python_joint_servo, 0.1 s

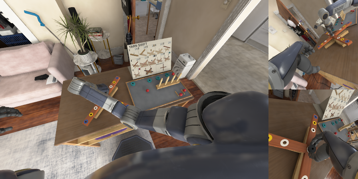R joints -46 49 0 55 -32 -108 94, 491 87 103, -5 10 -99, 55 -83 -11, 26, tips 14 25 124, 23 66 125, 7 67 125, -10 43 56, -22 42 51. L joints 97 64 -63 73 117 -94 -75, 382 473 244, 26 -31 -91, -58 70 -41, 56, tips 15 -11 125, 21 -82 126, 4 -82 125, -13 -83 122, -27 -84 109. Torso joints 672. Base. Head -19 56. Camera 100 -19 669, 53 -18 -83, -32 -95 0
right.servo_j([-0.806, 0.857, 0.001, 0.966, -0.554, -1.893, 1.637])
right.gripper.move(0.026)
right.move_thumb(0.014, 0.025, 0.124)
right.move_index(0.023, 0.066, 0.125)
right.move_middle(0.007, 0.067, 0.125)
right.move_ring(-0.010, 0.043, 0.056)
right.move_little(-0.022, 0.042, 0.051)
left.servo_j([1.699, 1.112, -1.095, 1.273, 2.038, -1.635, -1.309])
left.gripper.move(0.056)
left.move_thumb(0.015, -0.011, 0.125)
left.move_index(0.021, -0.082, 0.126)
left.move_middle(0.004, -0.082, 0.125)
left.move_ring(-0.013, -0.083, 0.122)
left.move_little(-0.027, -0.084, 0.109)
torso.move(0.672)
base.move(0.000, 0.000, 0.000)
head.move(-0.329, 0.976)

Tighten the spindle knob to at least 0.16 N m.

right.servo_j([-0.814, 0.888, 0.015, 0.912, -0.564, -1.915, 1.702])
right.gripper.move(0.025)
right.move_thumb(0.014, 0.024, 0.124)
right.move_index(0.023, 0.067, 0.125)
right.move_middle(0.007, 0.068, 0.125)
right.move_little(-0.021, 0.042, 0.050)
left.servo_j([1.699, 1.112, -1.095, 1.273, 2.038, -1.635, -1.308])
left.move_index(0.021, -0.083, 0.126)
head.move(-0.327, 0.975)
